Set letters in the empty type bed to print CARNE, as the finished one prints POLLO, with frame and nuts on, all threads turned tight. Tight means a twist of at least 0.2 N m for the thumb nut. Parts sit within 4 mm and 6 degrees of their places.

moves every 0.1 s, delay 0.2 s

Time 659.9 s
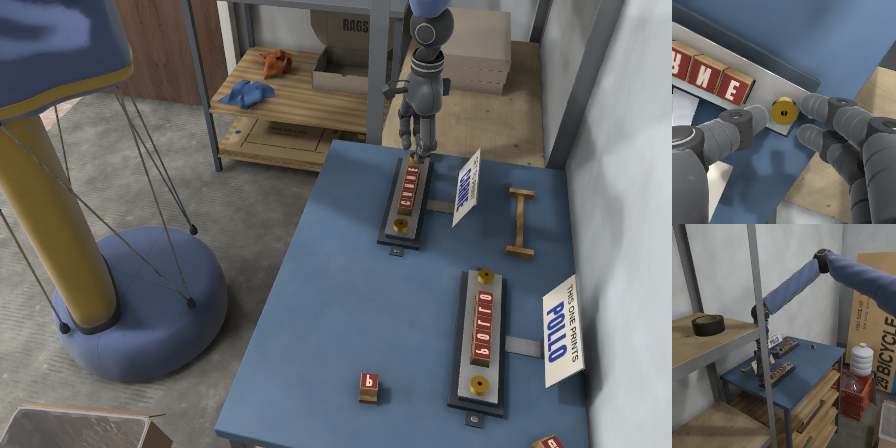C545 R542671487500600500473500596027t500474677i515523678m485524678e480530414

R499498501500452499500
R499498501500453499500
R499498501500453500500
R499498501500453500500
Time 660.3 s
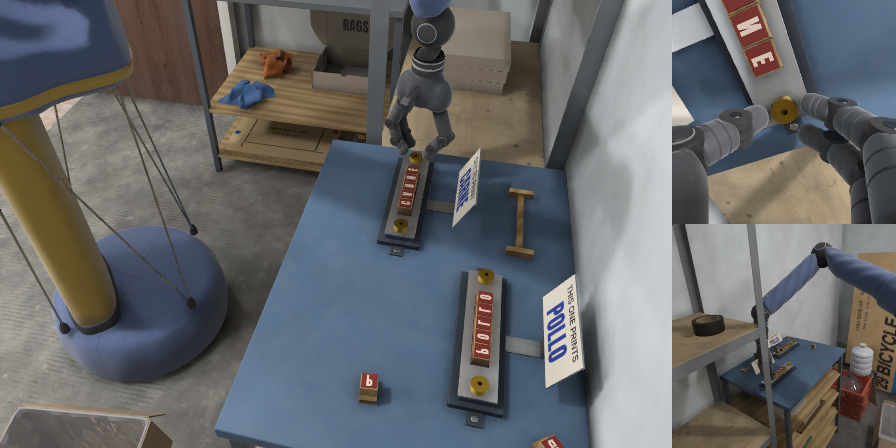C545 R542671487500600500415500553027t500474677i515523678m485524678e481524418

R499498501501452500500
R498498501501453500500
R498498500500455500500
R498498501500457499500e503491511
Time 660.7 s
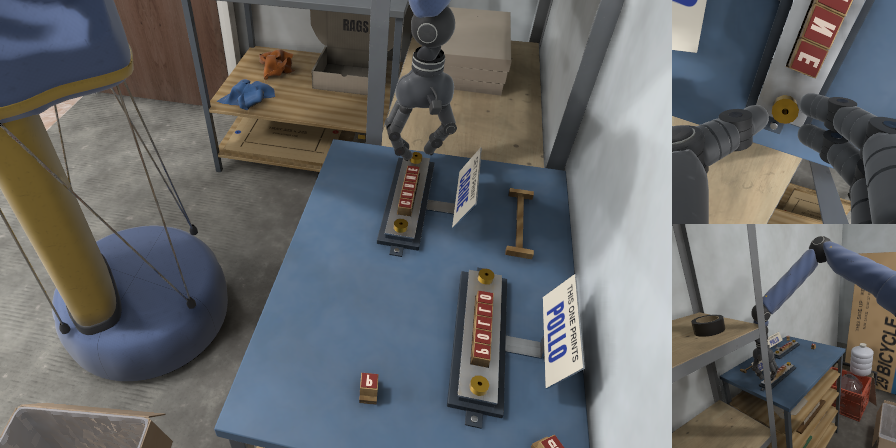C545 R542671487500600500402500482027t500474677i515523678m485524678e482517424

R498498501500458500500e502499503
R498498500500456500500
R498498500501453500500
R498498501501451500500
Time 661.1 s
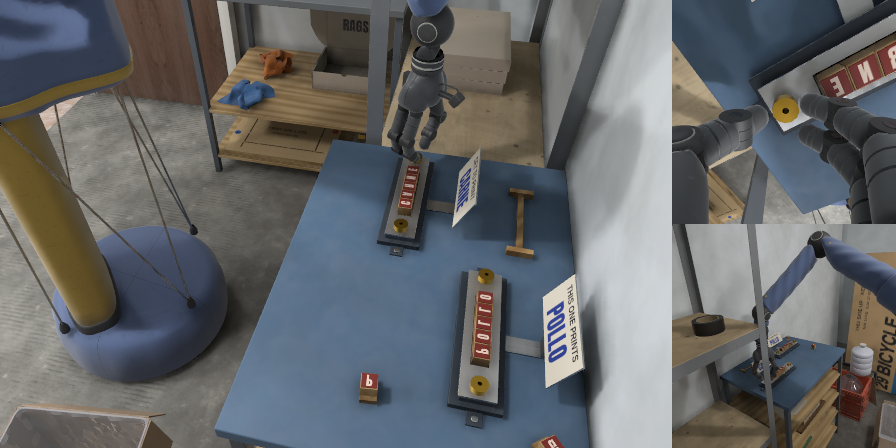C545 R542670487500600500434500425027t500474677i515523678m485524678e482513428

R498498501500450500500
R498499501500451499500
R499503501501450499500
R498505499500451500500
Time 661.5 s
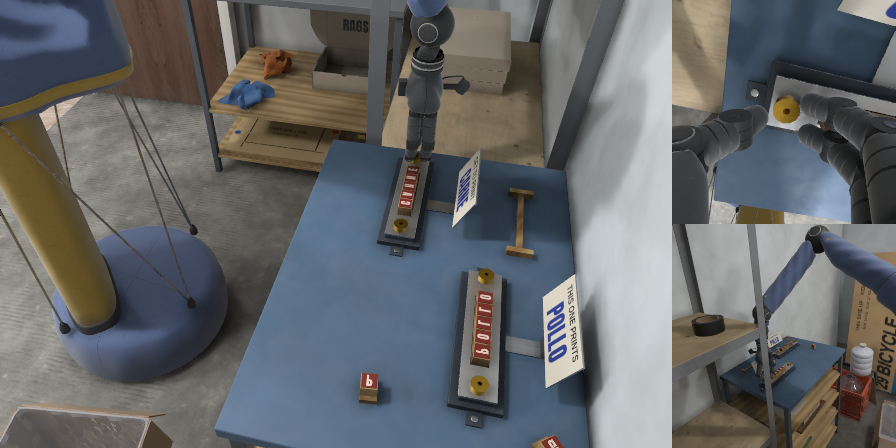C545 R542671487499600500503500400027t500474677i515523678m485524678e483506435

R498503499500457500500
R499500501501465500500
R498499500500481500500
hold
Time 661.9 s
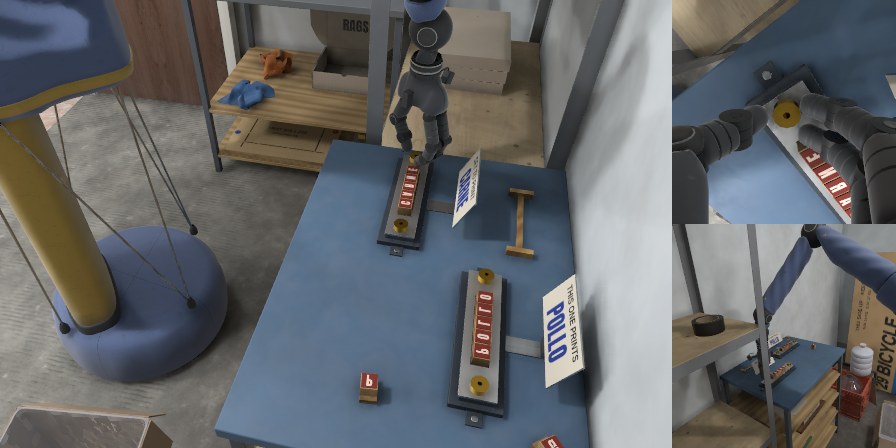C545 R542673487500600500569500427027t500474677i515523678m485524678e485501444

hold
Rt500501500m500499500
R499499501t500503499i500499500m500498499
R498500501t500510497i500494498m500493498
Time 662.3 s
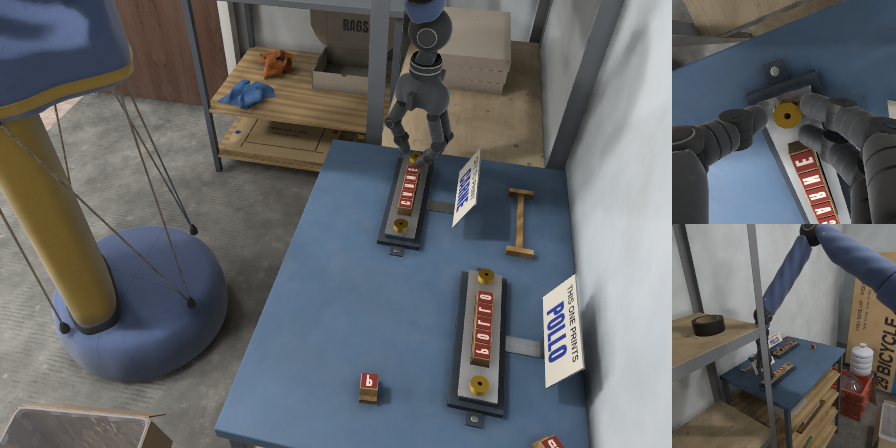C545 R541673487500600500580500440027t500474677i515523678m485524678e485499446

R498502501t500503499i500498500m500498500
R498503500t500509497i500493498m500493498
R499502500t500495502i500502501m500502501
Rt500495502i500503501m500502501
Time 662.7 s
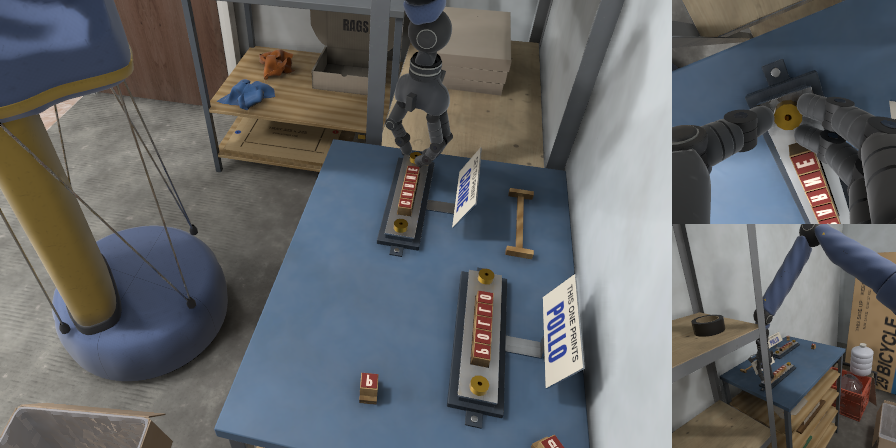C545 R541674488500600500580500440017t500481675i515520677m485520677e486500446

Rt500494503i500504502m500503502
Rt500497501
Rt500503501i500497501m500497501
Rt500505500i500495500m500495500
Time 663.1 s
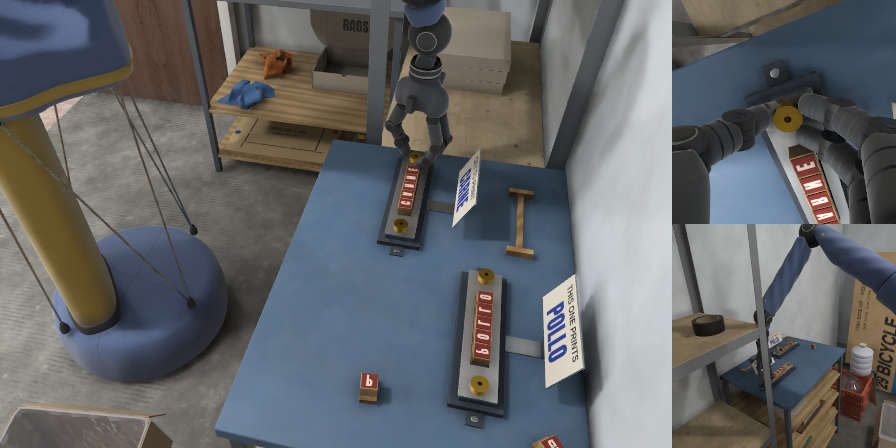C545 R541674487500600500580500440023t500477677i515522678m485522678e486500446

R498498501t500502500i500498500m500498500
Rt500512495i500491496m500490496
R498498500500503500500t500522490i500483493m500481493
R499499501500520500500t500524488i500480492m500479491
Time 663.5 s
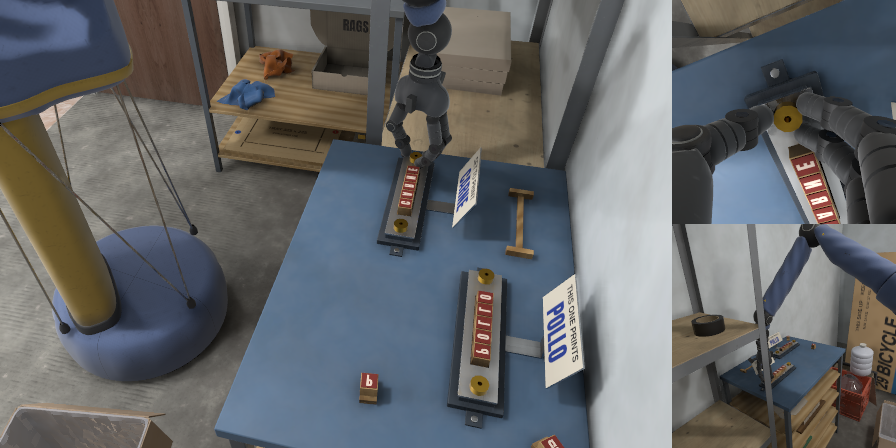C545 R541674487500600500580500440019t500479677i515520679m485521679e486500446

R500499501500538500500t500520491i500483494m500483494
R500499501500545500500t500522490i500482493m500482493
R499500500500546500500t500525488i500482492m500479491
R498500500500547500500t500528486i500482492m500475489
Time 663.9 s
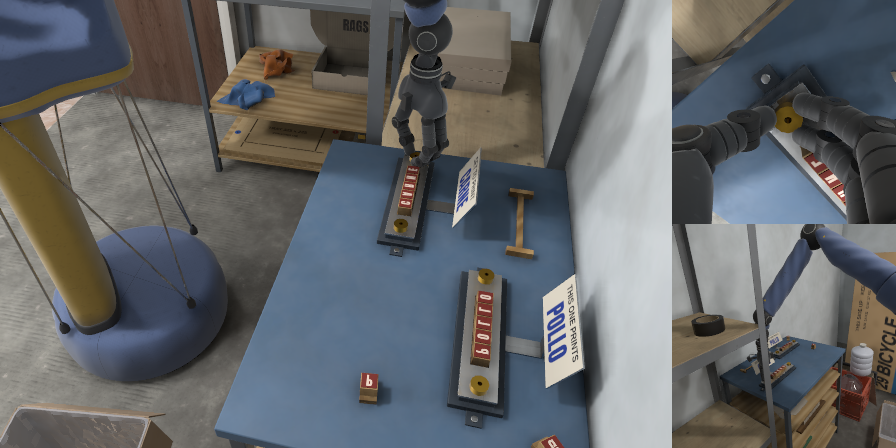C545 R542675488500600500551500414013t500482676i515516677m485519678e486503442

R497500500500548500500t500529485i500481492m500473488
R497500500499548500500
R497500501499547500500e500522481
R497500501500548500500
